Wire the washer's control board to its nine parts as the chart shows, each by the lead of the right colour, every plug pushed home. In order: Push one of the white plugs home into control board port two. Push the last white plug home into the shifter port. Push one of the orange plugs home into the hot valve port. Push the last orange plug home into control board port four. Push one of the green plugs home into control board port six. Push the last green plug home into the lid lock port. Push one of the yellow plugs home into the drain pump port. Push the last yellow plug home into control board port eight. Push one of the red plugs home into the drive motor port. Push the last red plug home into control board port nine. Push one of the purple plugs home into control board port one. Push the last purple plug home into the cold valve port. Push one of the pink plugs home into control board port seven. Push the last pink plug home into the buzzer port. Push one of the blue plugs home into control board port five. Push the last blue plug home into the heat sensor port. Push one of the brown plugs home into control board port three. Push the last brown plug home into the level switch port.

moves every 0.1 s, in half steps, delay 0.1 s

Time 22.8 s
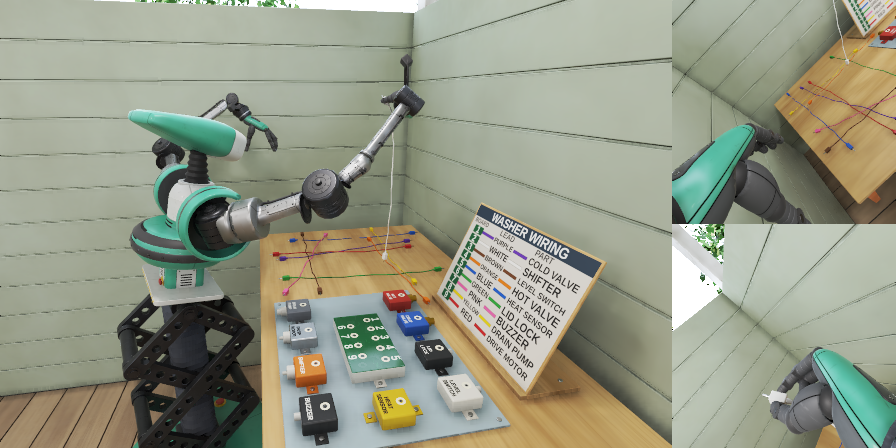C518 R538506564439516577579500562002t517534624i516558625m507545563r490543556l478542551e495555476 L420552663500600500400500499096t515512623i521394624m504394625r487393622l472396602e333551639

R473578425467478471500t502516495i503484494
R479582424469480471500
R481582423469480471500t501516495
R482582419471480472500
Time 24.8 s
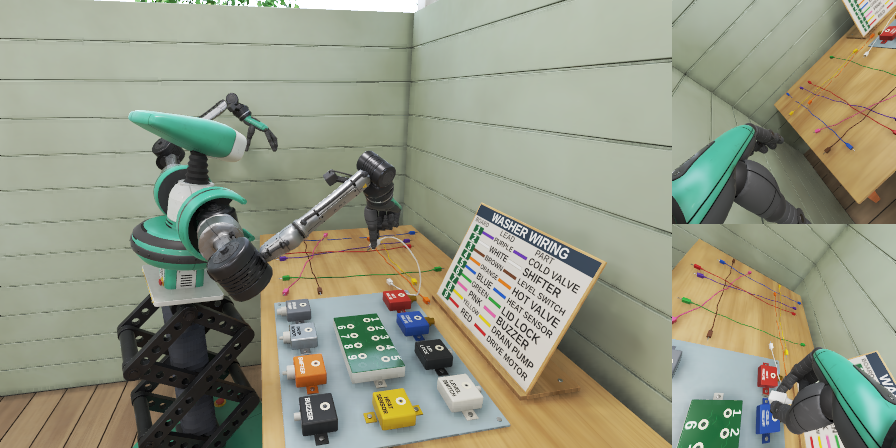C518 R524588468508600498523500597002t517535624i517558625m507545563r490543556l478542551e450579418 L420552663500600500400500499096t515512623i521394624m504394625r487393622l472396602e333551639

R490614469492482462500e403528476
R490614478493484466500e417530487
R493606484496486471500
R496590489497490477500
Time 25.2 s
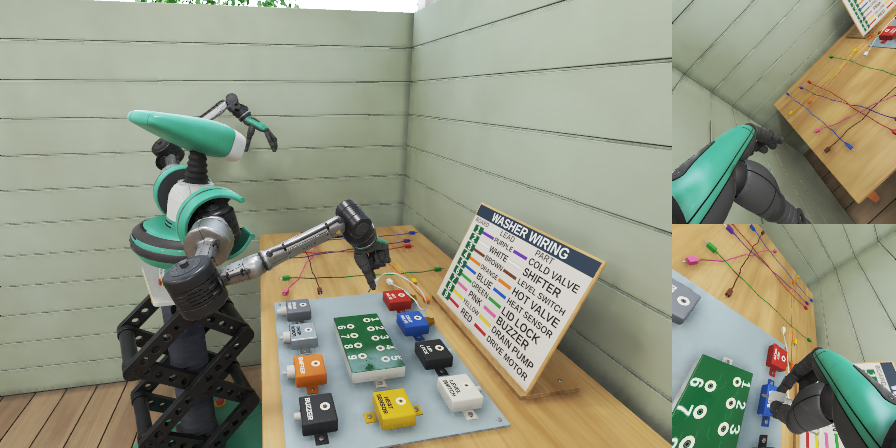C518 R523610463532595496511500599002t517535624i517558625m507545563r490543556l478542551e433585414 L420552663500600500400500499096t515512623i521394624m504394625r487393622l472396602e333552639

R498576491498492481500
R497560493499494485500
R496546497500496492500
R498534500501498496500t501511496i501489496
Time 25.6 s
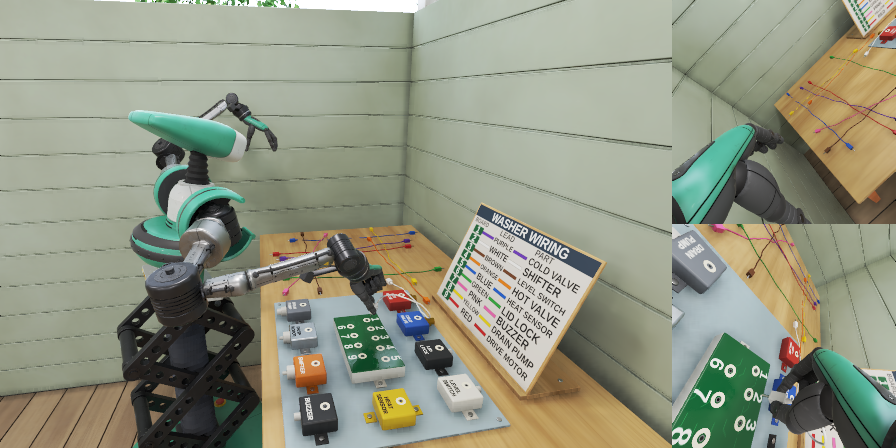C518 R523623462542591497507500600002t517535624i517558625m507545563r490543556l478542551e426587414 L420552663500600500400500499096t515512623i521394624m504394625r487393622l472396602e333551639

R500522500t501506498i500494498
R500512500
Rm500500501
Rr500499500
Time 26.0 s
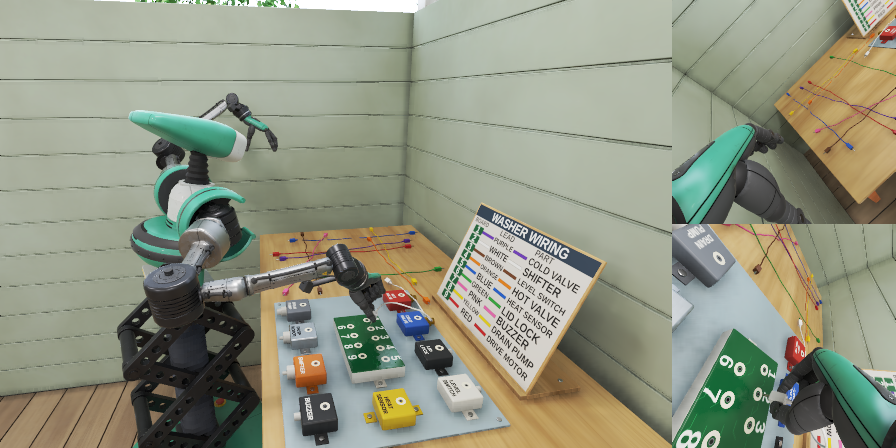C518 R523627462542591498507500600003t517534624i516559625m507545563r490543556l478542551e425588414 L420552663500600500400500499096t515512623i521394624m504394625r487393622l472396602e333551639

hold
hold
hold
R502506500498498500500
R504514501496498499500
